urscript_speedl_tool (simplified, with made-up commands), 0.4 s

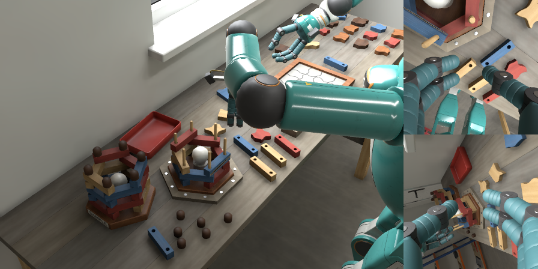R 221 727 1245, -80 51 -31, 48 86 18, 28, tips 0 -23 146, 12 22 147, -12 22 147. L 87 754 961, -1 100 0, 14 0 99, 25, tips 0 22 145, 12 -21 147, -12 -20 147. Base. Camera 924, 0 65 76, 100 0 0

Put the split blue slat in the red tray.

right: speedl(in_tool([0.000, 0.000, 0.000, 0.00, 0.00, 0.00]), a=5)
right: rq_move(199)
right: set_thumb([0.000, 0.000, 0.000])
right: set_index([0.000, 0.000, 0.000])
right: set_middle([0.000, 0.000, 0.000])
left: speedl(in_tool([0.069, -0.138, -0.023, 0.00, 0.00, -1.71]), a=5)
left: rq_move(202)
left: set_thumb([0.000, 0.000, 0.000])
left: set_index([0.000, 0.000, 0.000])
left: set_middle([0.000, 0.000, 0.000])
set_base([0.000, 0.000, 0.000])
